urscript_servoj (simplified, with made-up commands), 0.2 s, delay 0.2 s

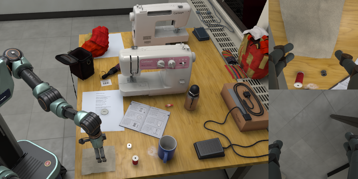R joints 56 0 58 0 -114 -90, 656 -238 852, 0 0 -100, 0 100 0, 126, tips 0 -75 146, 12 74 147, -12 74 147. L joints 69 -15 40 -11 -104 -44, 699 101 902, 11 6 -99, -57 82 -1, 87, tips 0 55 146, 12 -49 147, -12 -49 147. Torso joints 592. Camera 1112 -395 1984, -31 63 -72, 89 46 2
right: servoj([0.9783, 0.0003, 1.0148, -0.0010, -1.9913, -1.5712])
right: rq_move(0)
right: set_thumb([0.000, -0.075, 0.146])
right: set_index([0.012, 0.074, 0.147])
right: set_middle([-0.012, 0.074, 0.147])
left: servoj([1.2064, -0.2621, 0.6971, -0.1860, -1.8147, -0.7704])
left: rq_move(79)
left: set_thumb([0.000, 0.055, 0.146])
left: set_index([0.012, -0.049, 0.147])
left: set_middle([-0.012, -0.049, 0.147])
set_torso([0.592])

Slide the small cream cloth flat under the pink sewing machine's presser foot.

left: servoj([1.2384, -0.2418, 0.5697, -0.1527, -1.7256, -0.7623])
left: rq_move(105)
left: set_thumb([0.000, 0.050, 0.146])
left: set_index([0.012, -0.044, 0.147])
left: set_middle([-0.012, -0.044, 0.147])
